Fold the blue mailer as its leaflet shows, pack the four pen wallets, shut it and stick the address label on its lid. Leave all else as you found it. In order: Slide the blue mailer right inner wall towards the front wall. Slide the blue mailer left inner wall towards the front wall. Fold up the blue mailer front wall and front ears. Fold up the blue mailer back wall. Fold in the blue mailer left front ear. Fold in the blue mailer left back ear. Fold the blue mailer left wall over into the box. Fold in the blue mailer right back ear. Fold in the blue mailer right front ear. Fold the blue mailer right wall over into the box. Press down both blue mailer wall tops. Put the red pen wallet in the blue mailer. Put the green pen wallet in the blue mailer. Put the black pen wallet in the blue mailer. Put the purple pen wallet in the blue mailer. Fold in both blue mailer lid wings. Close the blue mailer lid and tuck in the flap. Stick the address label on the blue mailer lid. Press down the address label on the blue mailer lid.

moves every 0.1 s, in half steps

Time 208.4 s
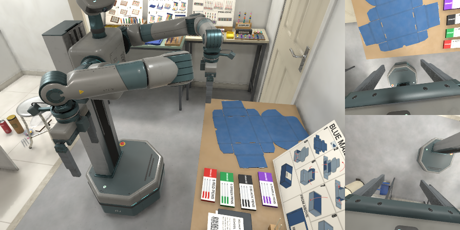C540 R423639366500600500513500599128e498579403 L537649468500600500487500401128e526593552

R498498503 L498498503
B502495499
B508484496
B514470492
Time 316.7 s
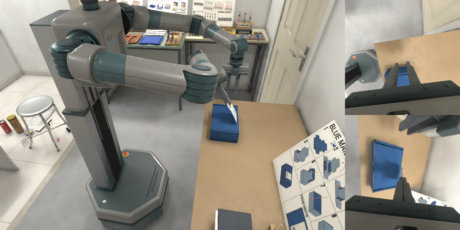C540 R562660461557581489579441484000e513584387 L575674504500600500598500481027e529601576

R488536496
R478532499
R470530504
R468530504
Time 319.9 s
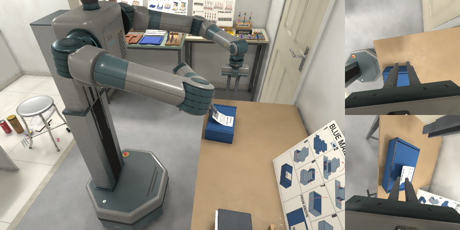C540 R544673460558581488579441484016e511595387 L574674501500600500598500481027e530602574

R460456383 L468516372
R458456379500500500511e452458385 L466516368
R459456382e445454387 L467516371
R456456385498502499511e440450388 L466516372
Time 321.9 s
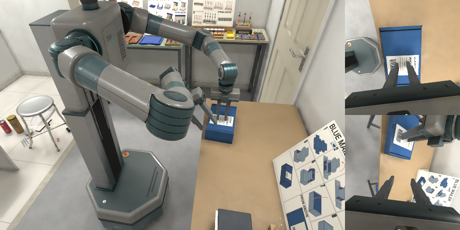C540 R532659422558581488579441484060e493581349 L555684461500600500598500481027e534611544

hold
hold
hold
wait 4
R500498503
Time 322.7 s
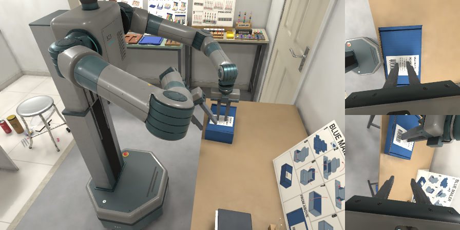C540 R532659423558581488579441484060e493581349 L555684461500600500598500481027e534611543

hold
hold
hold
L496466509
L494430523500500500503
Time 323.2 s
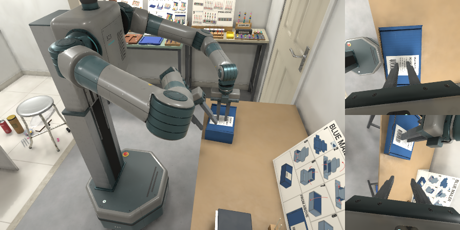C540 R532659423558581488579441484060e493581350 L555684461500600500598500481027e534611544

L492406546
L488408568500500500508
R496498502 L485420590
L483430603500500503511
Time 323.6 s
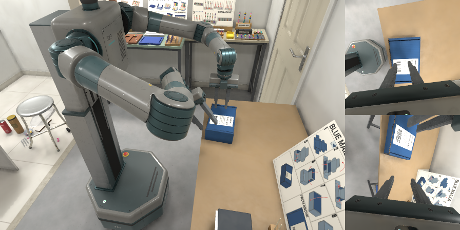C540 R532659423558581488579441484060e493581350 L553669471501600500598499481038e535603555

L483434610
L483440606502500501511
L488458575
L492478539
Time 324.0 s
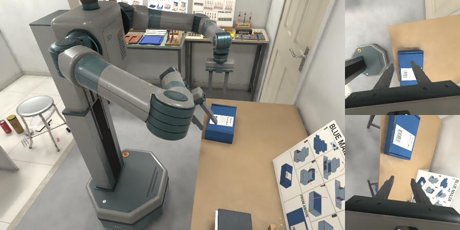C540 R532659423558581488579441484060e493581350 L551658488501600500598499481060e532597571

L496492512
hold
hold
hold
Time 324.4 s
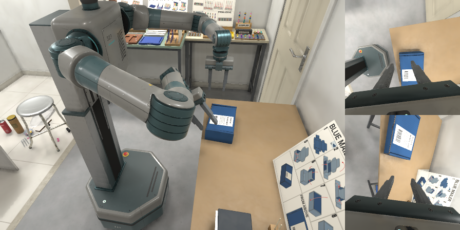C540 R533659423558581488579441484060e493581350 L551658490500600500598500481060e532597573

hold
hold
hold
hold
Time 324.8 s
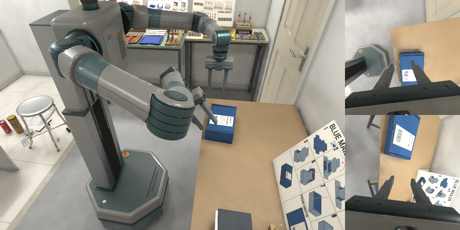C540 R532659423558581488579441484060e493581350 L550658490500600500598500481060e532596572

hold
hold
hold
hold
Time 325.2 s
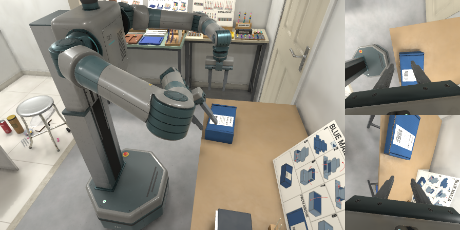C540 R532659423558581488579441484060e493581350 L551658490500600500598500481060e532596572

done
